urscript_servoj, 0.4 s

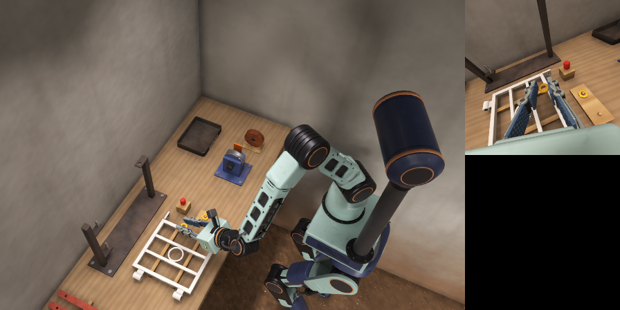R joints -52 34 13 118 -94 59 -35, 457 350 102, 84 -9 -53, -11 -99 0, 24. Torso joints 335. Camera -7 896 1387, 30 -54 -79, -86 -51 3
servoj([-0.9095, 0.5924, 0.2241, 2.0650, -1.6409, 1.0222, -0.6050])
rq_move(210)
set_torso([0.335])

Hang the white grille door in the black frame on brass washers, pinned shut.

servoj([-0.8684, 0.6714, 0.2079, 1.8350, -1.7341, 0.8847, -0.7946])
rq_move(228)
